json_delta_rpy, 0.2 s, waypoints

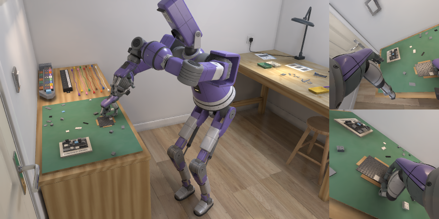R 516 -225 13, 1 5 -100, 93 -37 -1, 5, tips 18 32 107, 18 59 108, 7 45 63, -10 43 56. L 532 -39 250, 0 0 -100, -100 0 0, 96, tips 15 12 123, 21 -106 124, 4 -106 125, -13 -107 122. Base. Camera 1205 1005 766, -60 -66 -46, -74 67 0

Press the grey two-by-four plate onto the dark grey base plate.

{"right": {"position": {"x": -0.5, "y": 0.3, "z": 5.2}, "rotation": {"roll": -2.8, "pitch": 0.4, "yaw": 0.3}, "grip": 0.09, "thumb": {"thumb_x": 0.0, "thumb_y": -2.2, "thumb_z": 0.1}, "index": {"index_x": -0.5, "index_y": 2.6, "index_z": 0.1}, "middle": {"middle_x": 0.0, "middle_y": -0.5, "middle_z": 0.7}, "ring": {"ring_x": 0.0, "ring_y": -0.5, "ring_z": 0.7}}, "left": {"position": {"x": 0.0, "y": -0.1, "z": 0.1}}}
